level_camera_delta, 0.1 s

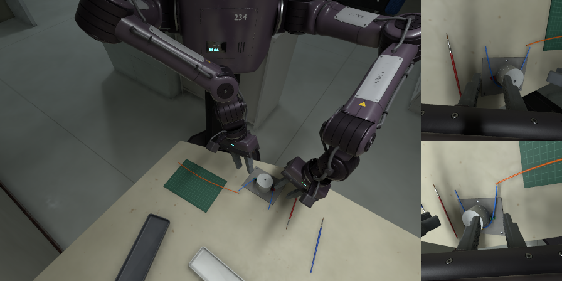R 102 644 409, 27 93 -26, -71 38 60, 33. L 211 644 329, -32 94 15, -74 -35 58, 33. Base. Camera 1510, 0 78 62, 100 0 0

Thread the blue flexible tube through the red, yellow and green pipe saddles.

R509488523508501505500 L520489515503490491500 B500500500
